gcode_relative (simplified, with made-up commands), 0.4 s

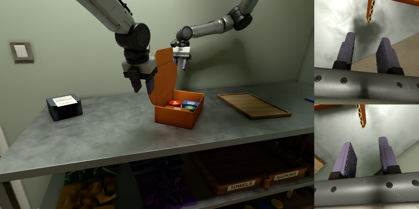R 360 -57 176, -18 29 -94, 85 52 0, 39. L 139 304 177, 18 -29 -94, -85 -52 0, 38. Base. Camera -359 606 347, 76 -54 -37, -58 -81 0

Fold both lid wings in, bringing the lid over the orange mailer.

T1 G91 G1 X-22.9 Y43.0 Z0.2 A-0.7 B1.7 C0.0 S19.7
T2 G91 G1 X28.7 Y-42.3 Z-0.3 A-1.2 B1.9 C0.0 S21.8
